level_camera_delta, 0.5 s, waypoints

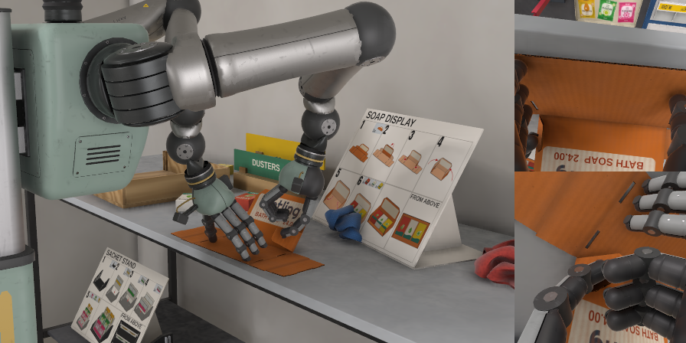R 57 402 1452, -29 96 4, -95 -29 12, 0, tips 0 0 145, 23 11 108, 0 11 108, -23 11 108. L -54 431 1467, 37 90 21, -61 7 79, 126, tips 0 75 145, 23 -72 147, 0 -74 147, -23 -74 147. Base. Camera 453, 0 19 98, 100 0 0

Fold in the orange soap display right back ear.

R492495516500515502500t500501500i500500500m500500500r500500500 L498519502501501501490t500493502i500513505
